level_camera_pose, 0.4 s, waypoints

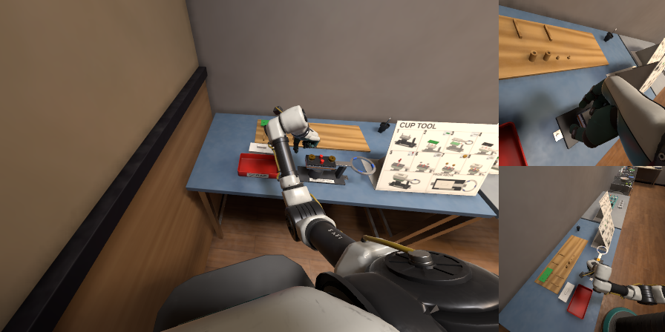R 221 521 533, 0 100 0, 84 0 54, 19, tips 15 23 124, 15 71 125, 6 43 74, -10 40 66, -21 39 60. Base. Head -15 50. Camera 663, 0 77 64, 100 0 0
R555630383500600500584500554019t500500500i500500500m500500500r500500500l500500500 B500500500 E500500

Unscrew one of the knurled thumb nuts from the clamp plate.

R564626377500600500593500536021t500498500i500501500m500500499l501500499
